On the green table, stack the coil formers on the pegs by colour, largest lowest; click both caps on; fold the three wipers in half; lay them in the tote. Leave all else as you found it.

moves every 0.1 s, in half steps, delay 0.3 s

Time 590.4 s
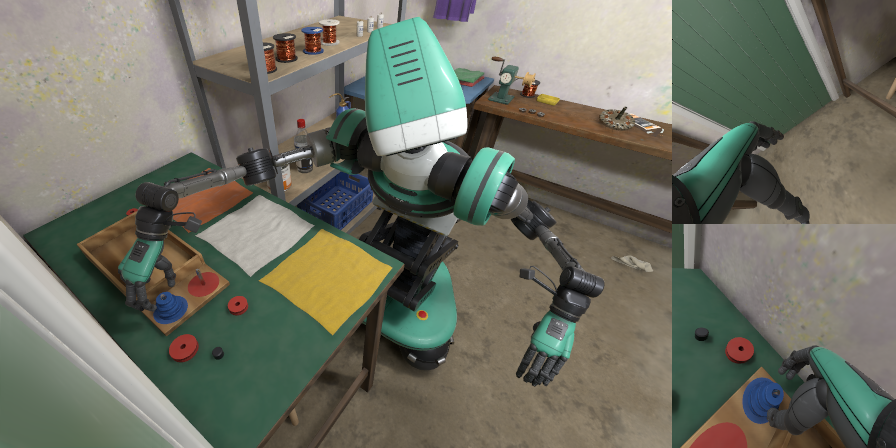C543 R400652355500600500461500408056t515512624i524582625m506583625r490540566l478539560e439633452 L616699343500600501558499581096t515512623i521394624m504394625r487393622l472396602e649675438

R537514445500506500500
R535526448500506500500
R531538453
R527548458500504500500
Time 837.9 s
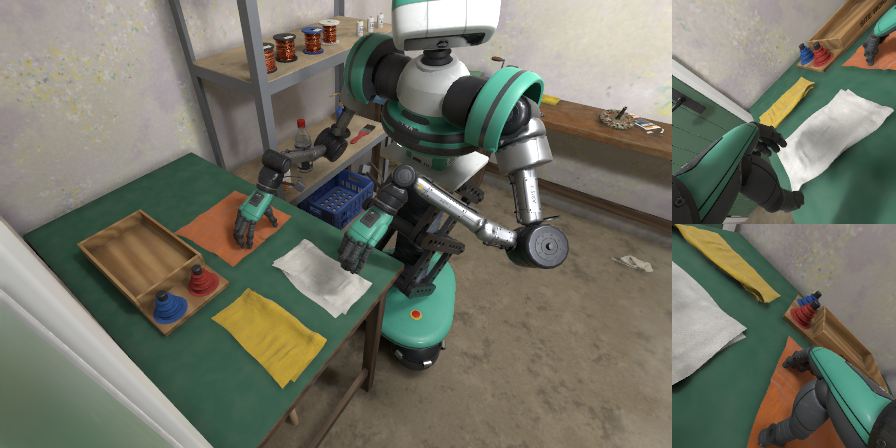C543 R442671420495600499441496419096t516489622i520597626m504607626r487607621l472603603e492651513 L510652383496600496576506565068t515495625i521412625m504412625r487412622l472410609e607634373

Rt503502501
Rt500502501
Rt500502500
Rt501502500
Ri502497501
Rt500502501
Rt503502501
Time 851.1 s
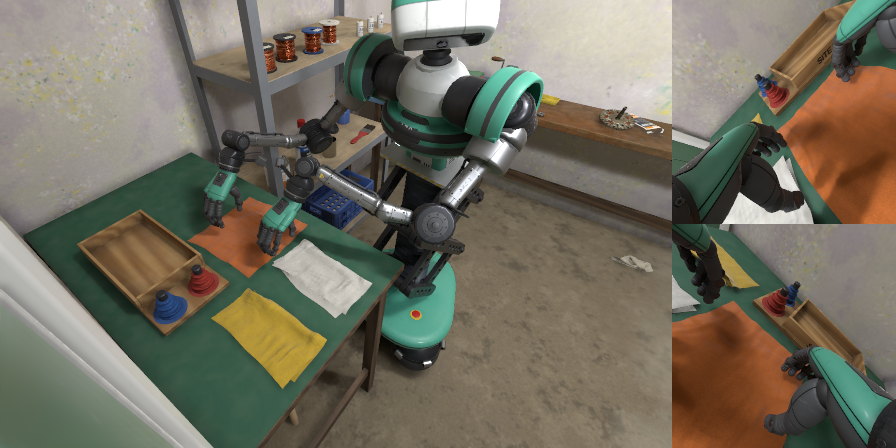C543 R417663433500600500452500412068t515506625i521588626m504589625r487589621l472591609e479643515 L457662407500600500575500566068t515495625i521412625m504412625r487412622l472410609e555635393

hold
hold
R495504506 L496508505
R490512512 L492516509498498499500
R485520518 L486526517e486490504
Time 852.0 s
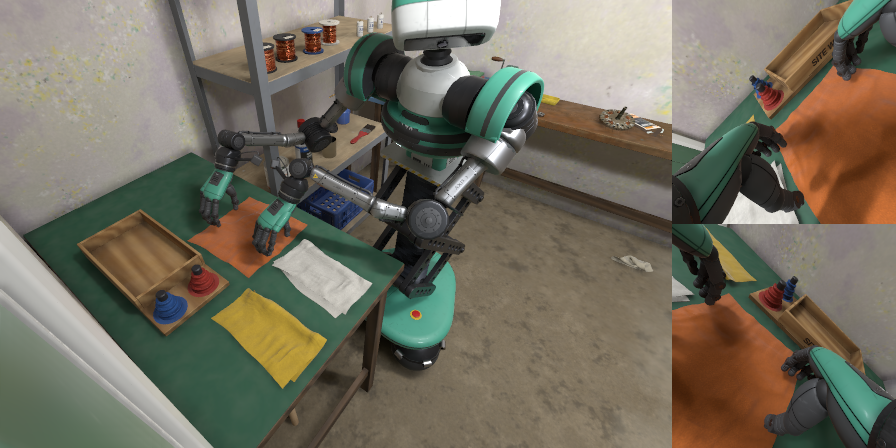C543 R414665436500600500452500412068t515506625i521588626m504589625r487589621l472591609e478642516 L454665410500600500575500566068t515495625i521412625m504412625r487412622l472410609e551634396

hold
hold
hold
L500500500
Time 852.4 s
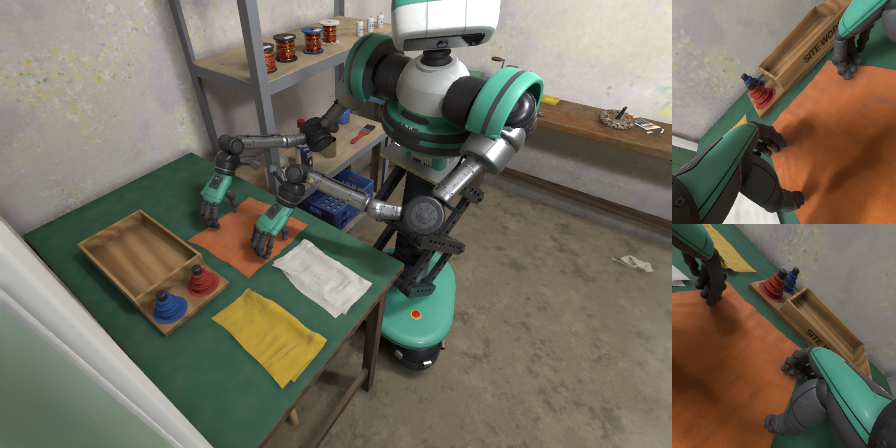C543 R412670438501600500452500412068t515506625i521588626m504589625r487589621l472591609e479643517 L452670412500600499575500567068t515495625i521412625m504412625r487412622l472410609e549631395

R500502500 L500502500
R500506500 L500506500
R500508500 L500508500
R500508500 L500508500
R502510501 L500508500
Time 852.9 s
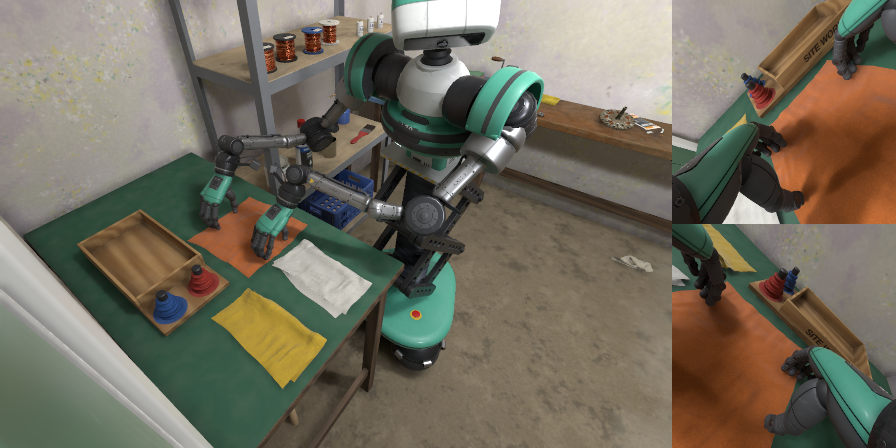C543 R412670438500600500452500412068t515506625i521588626m504589625r487589621l472591609e479643517 L452670412500600500575500566068t515495625i521412625m504412625r487412622l472410609e550631395

L500508500
Rt500499499 L500510500
hold
hold
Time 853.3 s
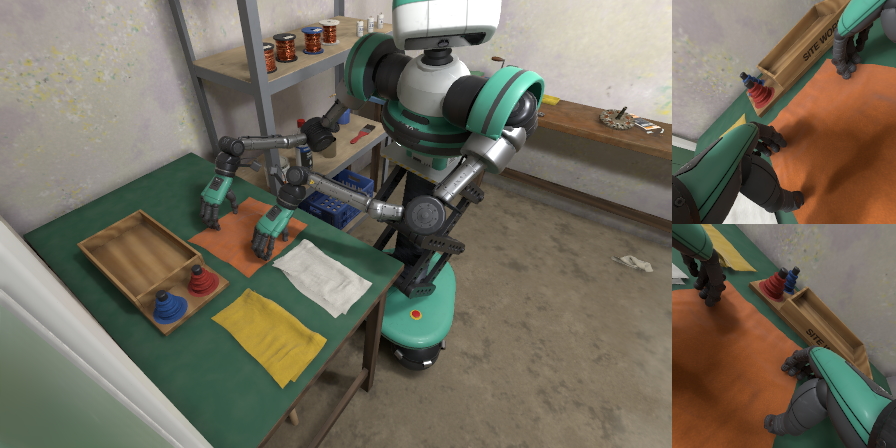C543 R412671437500600500452499412068t515506625i521588626m504589625r487589621l472591609e480643517 L452671412500600500575500566068t515495625i521412625m504412625r487412622l472410609e550631395

Rt500499500m499500500
R500510500 L500508500
Rm500500501 Lt500500499
Rm500500501
R500510503t500502501i500498500m500498501r500498500l500498501 Lt500498500i500502500m500502500r500502500l500501500
Rt501507500m500499500r500494500l500494501 L500508500501500498500t500491500i500505500m500503500r500507500l500506500
Rt501513500i500495500m500497500l500494500 Lt501484500i500509500m500505500
R499510502t501519499i500492500m500495500 Lt501483500i500508500m500506500l500503499
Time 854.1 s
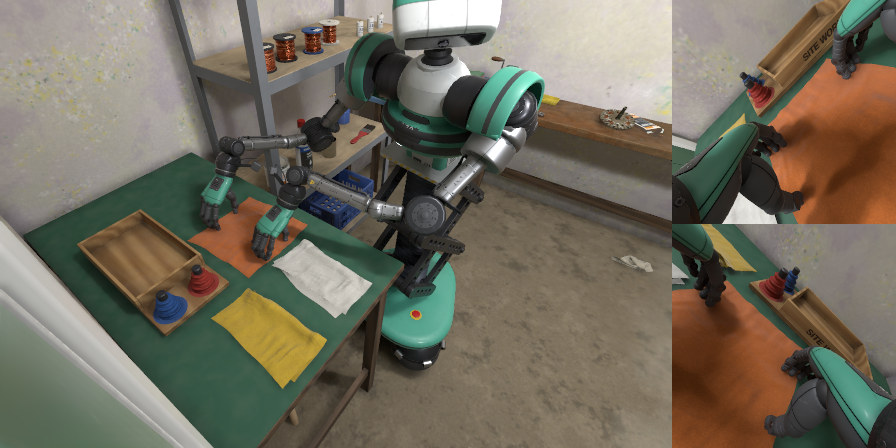C543 R412671437499600499452499412068t515505624i521588625m504588625r487589621l472591609e480643517 L452671412500600499575500566068t515495624i521412625m504411625r487412622l472410609e550632395

Rt501523498i500490500m500492500 Lt501486499i500508500m500507500r500503500l500502500
Rt502526496i500488499m500490499r500497500l500499500 Lt501491499i500506500m500507500r500504500l500504500
R500508500t501517497i500490499m500489499r500494500l500495500 Lt501494499r500504500l500504500
Rt500504499m500491499r500491500l500492500 Lt500501500i500503500r500502500l500501500
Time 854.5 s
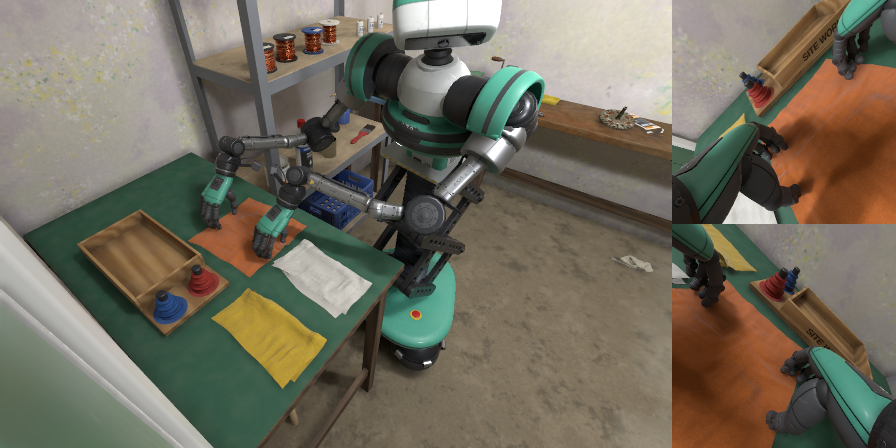C543 R412671438500600500453499412056t515514624i521583626m504588625r487583621l472584609e480643517 L452671412500600500575500566054t515485624i521419625m504414625r487418622l473417609e550632395

R502510504t499496501m500494500r500491500l500491500 Lt500506501i500499500m500502500r500498500l500497500
Rt499494502l500494500 L503508500t500509501i500497500m500501500r500496500l500496500
Rt499494502i500494500r500496500l500496500 Lt500509501l500497500
Rt500495501m500500501 Lt499510500
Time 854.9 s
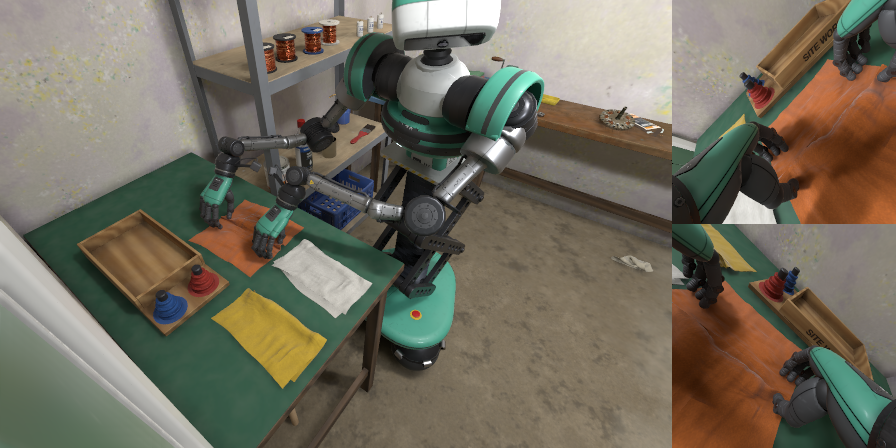C543 R412671437500600499452499412029t516533622i521578625m504576624r487575621l472577609e480643517 L451671412500600500575500566045t515479623i521421625m504418625r487422622l473420609e550632395

Rm500500501r500498500l500498500 Lt499510500i499497500
Rt500495501i500495500 L503510500t500510500
Lt500503500i499500500m500503500r500502500l500502500
Rt500495501i500496500m500501500r500502500l500502500 Lt501495500i500502500m500501500r500505500l500506500
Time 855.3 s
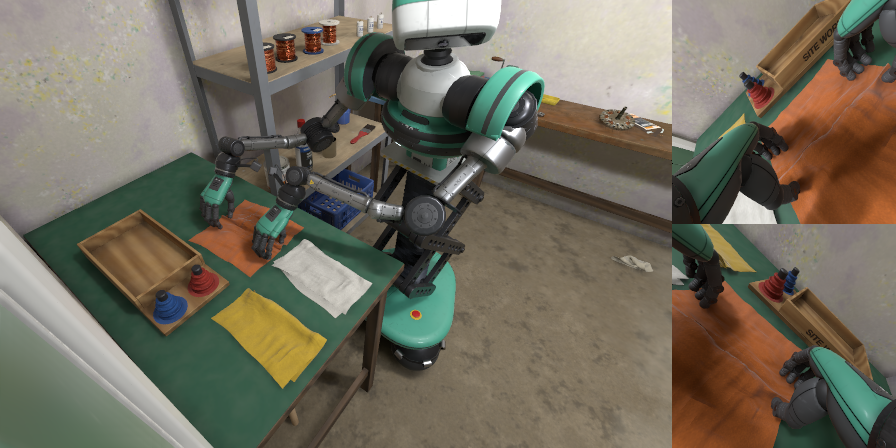C543 R412671437499600499452499412034t515528623i521578625m504574625r487570621l472572609e480643517 L451671412500600500575500566051t515484624i521420625m504418625r487419622l472416609e550632395

Rt500491501i500499500m500503500r500507500l500507500 Lt501488500i500506500m500503500
Rt500489501i500501500m500505500r500510500l501509500 L503508500t501481498i500509499m500505500
Rt500489501r500508500l500508500 Lt501481497i500510499
Rt499489501m500504501l500504500 Lt501487498m500505500r500503500l500503500
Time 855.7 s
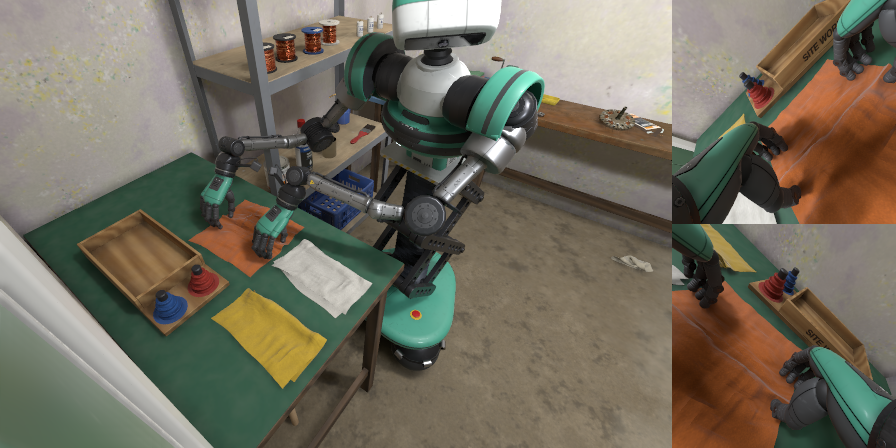C543 R412671437499600499452499412036t515526624i521579626m504574625r487570621l472572609e480643517 L452671412500600500575500566054t515487624i521420625m504417625r487422622l472420609e550632395

Rt499488501 Lt500498500i500505500m500505500r500506500l500505500
Rt499487500m500503500 L502510501t500503501i500504500l500505500
R500510503t499487500 Lt500505501i500503500r500504500
Rt500488500 Lt500505501i500502500l500502500
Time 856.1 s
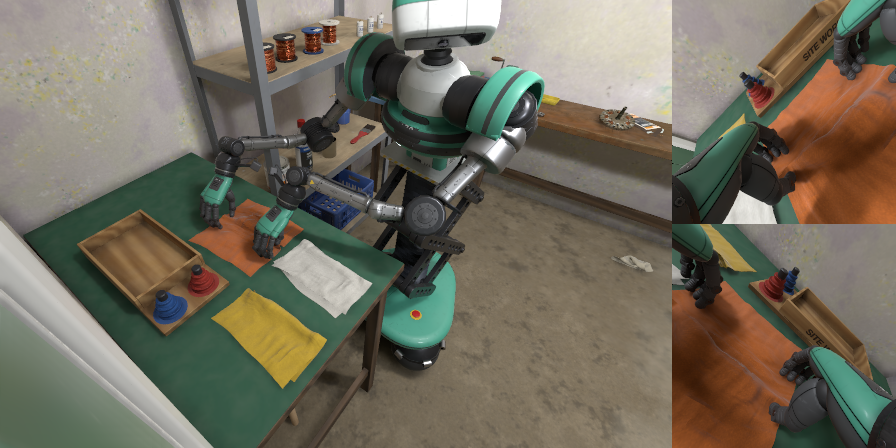C543 R412671437500600499452499412043t515520624i521579626m504578625r487580621l472581609e480643517 L452672412500600500575500566030t516469622i521427625m504421625r487425622l472424609e550632395

Lr500502500
Rt500499500i500499499r500499500l500499500 Lt500503501i500501500
Rt501509500i500496499m500499500r500495500l500495500 Lt500503501
Rt501517499i500493500m500497500 Lt500504501
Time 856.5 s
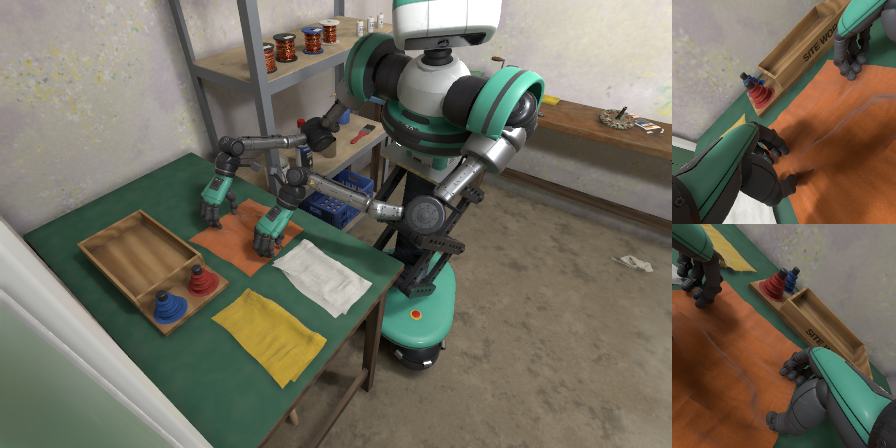C543 R412671437500600499452499412055t515509624i521579626m504580625r487580621l472582609e479643517 L451672411499600499575501566034t516474623i521427625m504422625r487430622l472428609e550632395

Rt502525497i500490499m500494499
Rt501522497r500498500l500498500 Ll500501500
Rt501511498i500493499m500494500r500495500l500496500
Rt500499501m500496501r500494500l500494500 L503510500
R502508504t499495501i500495500r500494500l500494500
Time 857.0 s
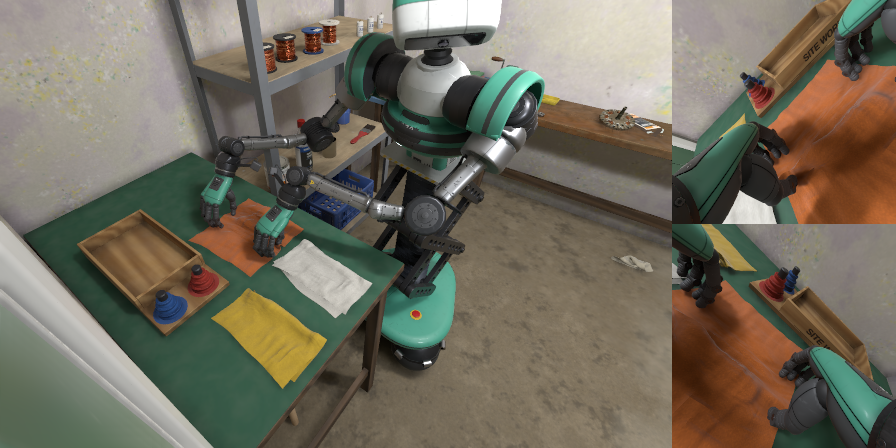C543 R412671438500600500452500412041t515520624i521575625m504578625r487575621l472577609e479643517 L452671412499600500575501567034t516474623i521427625m504423625r487431622l472428609e550632395

Rt499495501m500497500r500496500
R502508504t500496501r500497500l500497500
Rt500496501i500498500m500497500
hold
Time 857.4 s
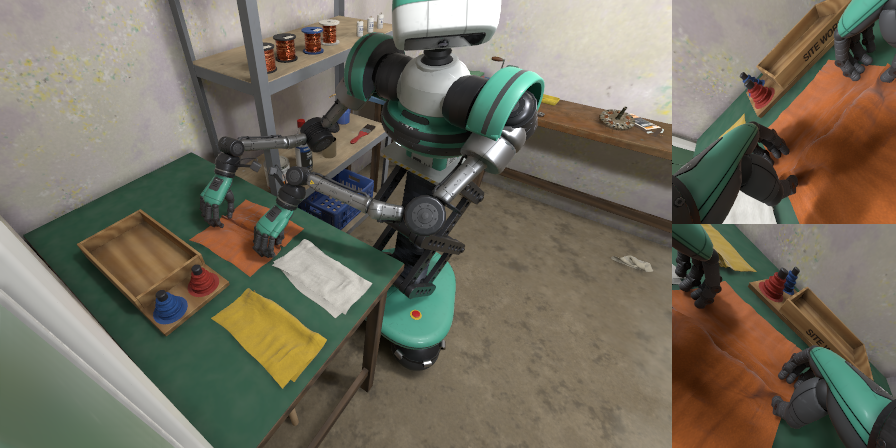C543 R412671437500600499452499412028t516529623i521571625m504574625r487569621l472571609e480643517 L451671411500600500575500566034t516474624i521427625m504424625r487431622l472429609e550632395

Rt500496501
Ri500499500m500498500l501500500 Lt499504501r500499500l500499500
Rt500495501i500501500m500499500r500504500l500504500 L502508501t499506501i500499501r500497500l500497500
R502508504t500493501i500504500m500502500r500508500l500508500 Lt499507501i500498501r500494500l500494500
Rt500492501r500509500l500509500 L502506501r500494500l500494500
Rt500492501i500504501 Lt500506500i500497500
R500506503t500491501i500503501m500501501 Lt500506501
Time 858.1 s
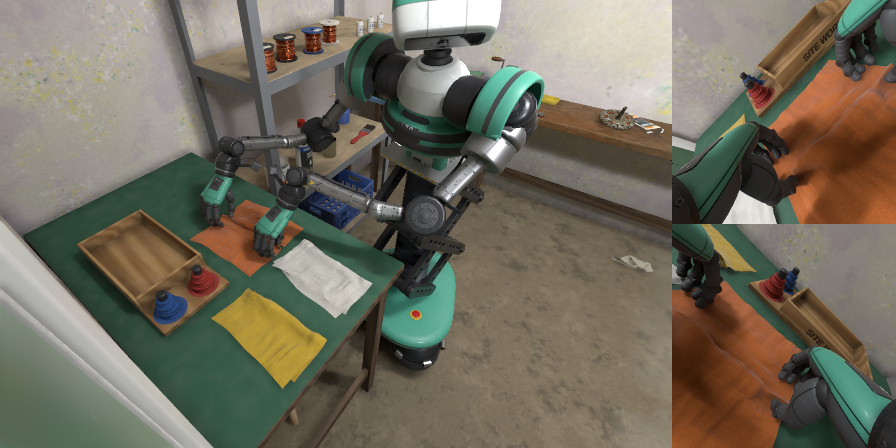C543 R412671437500600499453499412031t515526624i521571625m504573625r487567621l472569609e480643517 L451671411500600500575500566034t515475624i521427625m504424625r487430622l472428609e550632395

Rt500490501i500504501
Rt499492500i500504500 Lt500505500i500497500
R500508500t499494500m500501500
Ri500503500 L503506500i501497500
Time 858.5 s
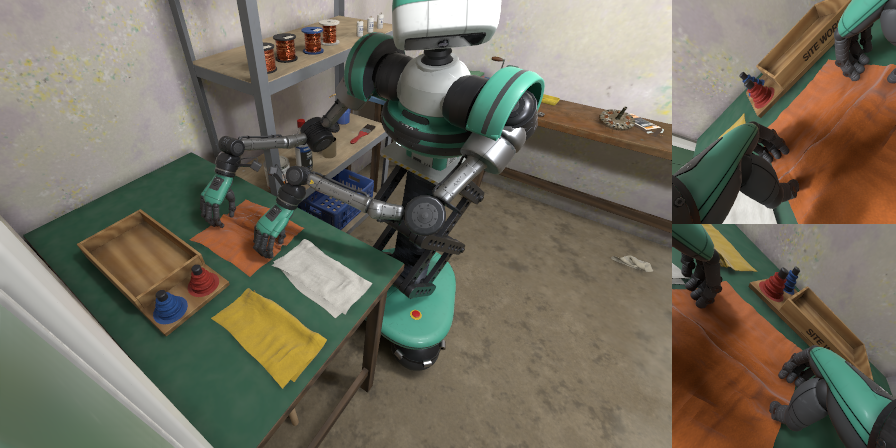C543 R412671438500600500452500412038t515522624i521573625m504575625r487576621l472578609e480643517 L452671412500600500575500566040t515480624i521426625m504425625r487424622l472422609e550632395

Rt500500501i500501500m501500500r500495500l500496500 Lt500501500i500499500r500504500l501504500
Rt501508500i500497500m500498500r500494500l500494500 Lt501493500i500503500m500501500r500505500l501505500
Rt501515498i500493499m500496499 Lt501486498i500506499m500503499
R499506502500500500500t501519496i500490498m500495499 Lt501482497i500509499m500504499l500502500
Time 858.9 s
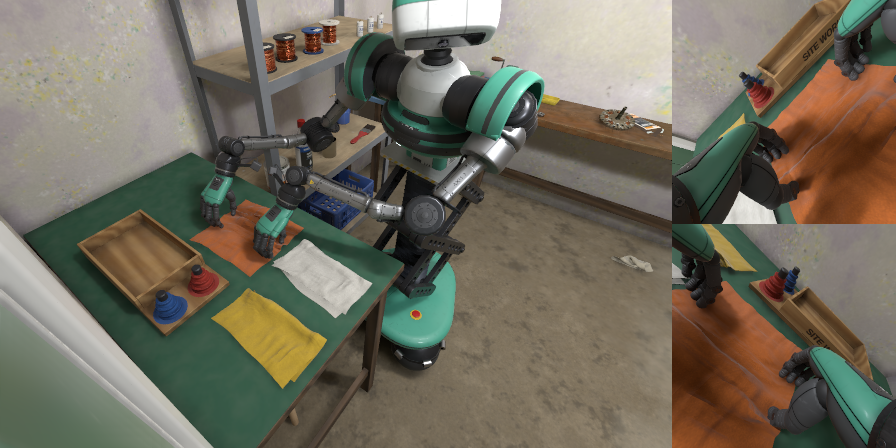C543 R412671438500600500452500412044t515516624i521575625m504575625r487576621l472578609e480643517 L452671412500600500575500566043t515482624i521425625m504425625r487424622l472422609e550632395

Rt501518496i500491498m500495499r500498500l500498500 L498508499t501485497i500509499m500505500r500502500l500502500
Rt501512497i500493499m500495500r500496500l500496500 Lt501491498i499509499m500505500r500503500l500503500
R502504501t501506499i499494500m500495500r500496500l500496500 Lt500494499i499509499m500505500r500504500l500504500
Rt500504500i500496500m500495500r500496500l500496500 L504506501t500496499i500509499m500504500r500505500l500504500
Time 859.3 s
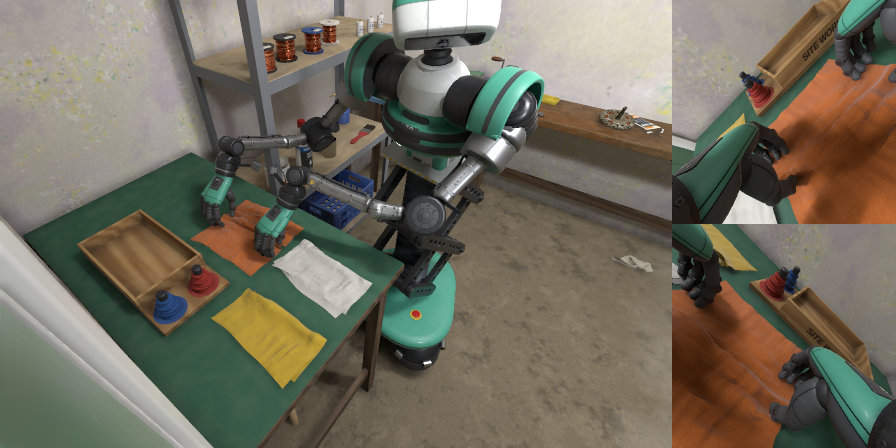C543 R412671438500600500452500412030t515526623i521570624m504572624r487570621l472572609e479643517 L452672412500600500575500566028t516470623i521427625m504427624r487429622l473427609e550632395

R500506503i500497500m500495500r500496500l500496500 Lt500497500i500509499m500504500r500504500l500504500
Rt500499501m500495500r500496500l500496500 Lt500501501i500507499r500504500l500504500
R500506503t499496502i500500501r500496500l500496500 Lt499504502i500505499r500503500l500504500
Rt499495502i500501501 Lt499505502i500504500r500503500l500503500
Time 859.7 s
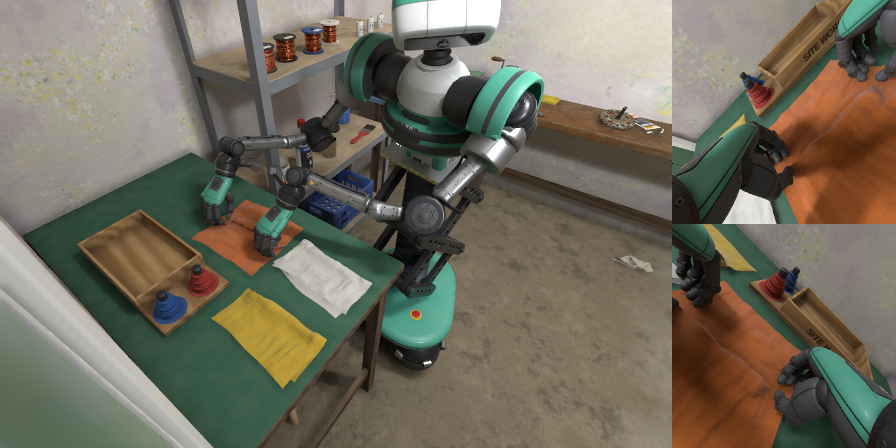C543 R412671437500600499453499412012t516538621i521562624m504568624r487566621l472568609e480643517 L451672411500600500575500567013t516461621i521432625m504433624r487433622l473431609e550632395

Rt499500500i500499500m500495499r500498500l500498500 Lt500501500i500505499m500501500l500502500
Rt500501500r500498500l501498500 Lt500499500i500506499r500502500
Rt501506498i500497499m500494499 Lt501493498i499508498m500503500l500501500
Rt501509497i500495499m500494499 Lt501492498i499510498
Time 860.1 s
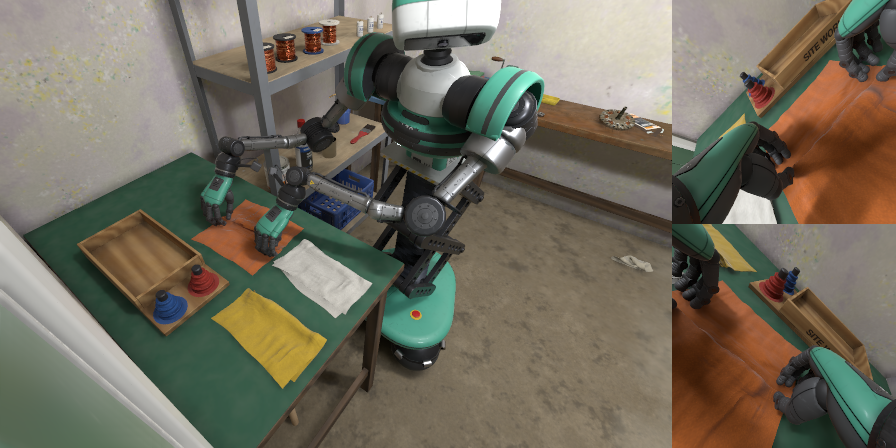C543 R412671437499600499453499412014t516535623i521561624m504567625r487561621l472563609e480643517 L452671411500600500575500567014t515464622i521434625m504435624r487438622l473436609e550632395

Rm500494499r500499500l500499500 Lt501492497m500503499r500501500l500501500
Ri500496499 Li500509498m500503499r500502500l500502500
Rt500504499i500496499m500496500r500498500l500498500 Lt500497499i500508498l500502500
hold
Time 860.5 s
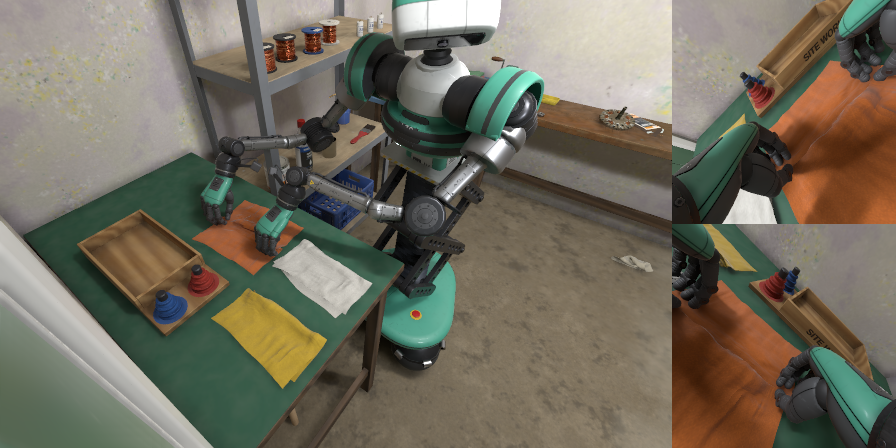C543 R412671437499600499453499412003t516542621i521557624m504563624r487559621l473561609e480643517 L451671411500600500575500567004t517457621i521437625m504438624r487440622l472438609e550632395

R500506503t500504499i499496499m500497499r500498500 Lm500501500r500501500l500501500
Ri499496499m500496499r500498500l500498500 Lt500498500i499506498m500502500r500502500l500502500
Rt500505499i500495499
L502506501
Rm500496499r500499500l500499500 Lt500498499i500507498m500501500r500501500l500501500
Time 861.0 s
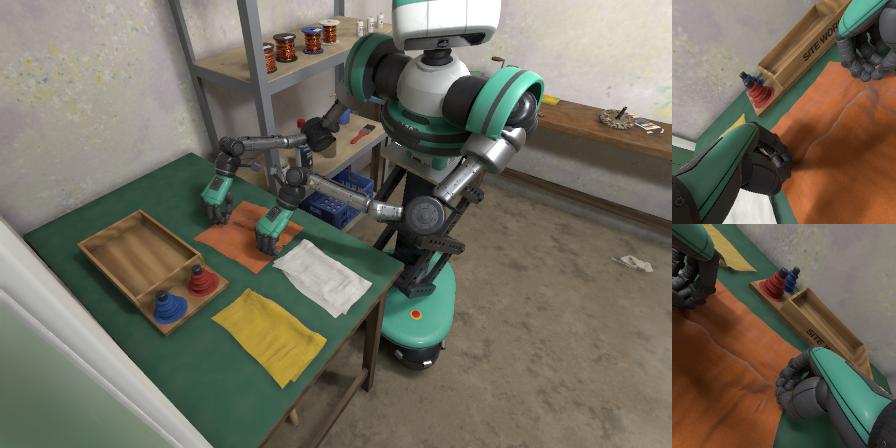C543 R412671437500600499453499412000t516544620i521557624m504560624r487557622l473559609e480643517 L452672411500600500575500567000t517453619i521441624m504441623r487442622l472440609e550632395

Rt500506498i499494498m500496499r500498500l500498500 Lr500501500
Lt500497499l500501500
Rm500496499 Lm500501500r500501500
R500500500500500500500i500494498r500499500 L500500500500500500500t499511505i500496501m500498502r500502500l500503500
Lt499508505m500501502r500505500l500506500
Rt501506498r500499500l500499500 Lt499505503m500502501r500505500
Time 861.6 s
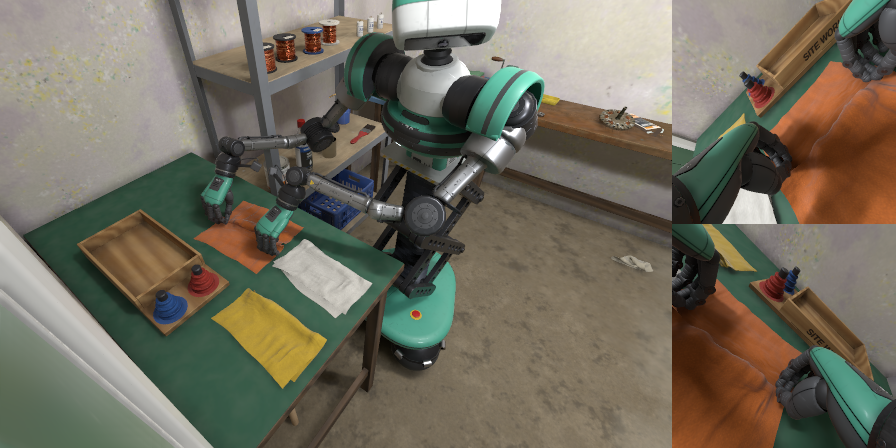C543 R412671437500600499453499412000t516545621i520555624m504557624r487554622l472555609e480643517 L452672411500600500575500567000t516452620i521442624m504443623r487444622l472442609e550632395

Rm500498500 Lt500498501m500504501r500506500l501506500
Rr500499500 Lt500497501m500505500r500505500
Ri500494498l500499500 Lt500496501m500506500
Rr500499500 Lt500495500m500506499
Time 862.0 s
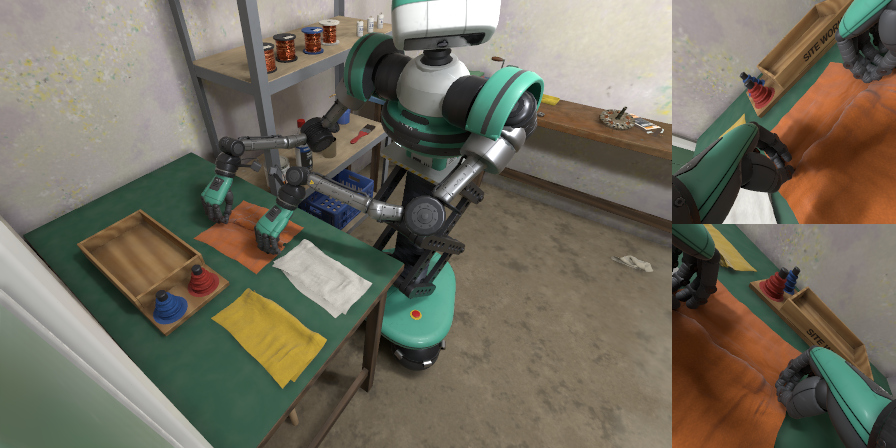C543 R412671437500600499453499412000t515546621i521554624m504554623r487553622l472555609e480643517 L451671411500600500575500567003t515459624i521439625m504444625r487449622l472448610e550632395

Rt502507497 Lt500497498i500501500m500502499r500495500l500495500
R500502500 Lt501489496i500507499m500505498r500497500l500497500
L502504501t501484494i500510498m501507498
R500504500i499494498 Lt501484494i500509497m501507497
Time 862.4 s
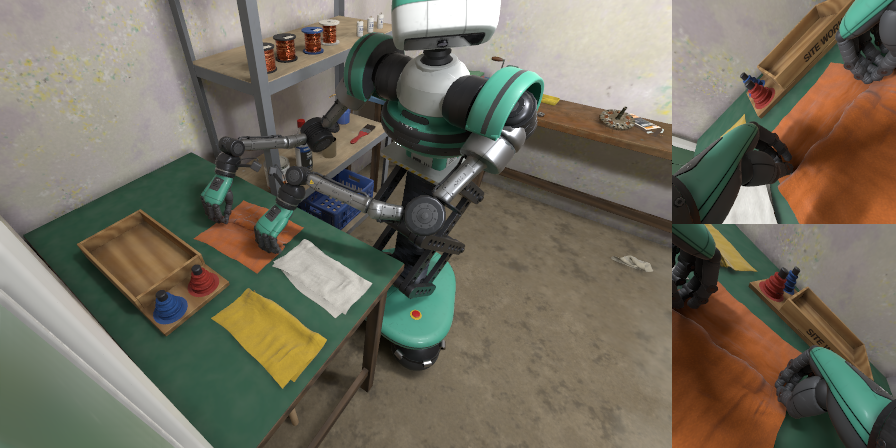C543 R412671437500600499453499412000t515546621i521554624m504553624r487552622l472554609e480643517 L451671411500600500575500567000t515455625i521438625m504447626r487453622l473451610e550632395

L502506501
Rm500499500
R500506500i499494498l500499500
Rr500499500
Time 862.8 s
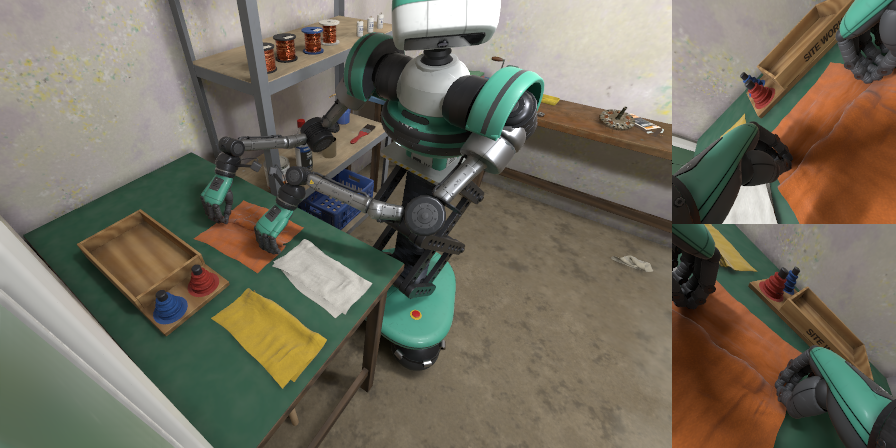C543 R412671437499600499453499412000t515546621i521554624m504553624r487551622l472554609e480643517 L451671411500600500575500567000t516449623i522441625m504449626r487450622l473448610e550632395

hold
Rm500499500
Ri500494498
Rt502508497i500493498m500498499 Lt501487494i499509497
R499504502t503518492i499488495m501495498 L499502502t503476488i498515495m501509496
R500500500t505526486i498483492m501493496 L499498502t504469482i498519492m501511494e498492493
R500496500r500499500l500499500 L500492500t504469482e496486486
R500490500 L500484500i499521491m500511494r500501500l500501500e494484485
R499484502i494489495m500493497r500499500l500499500 L500478500499500502500t504469482e496486489
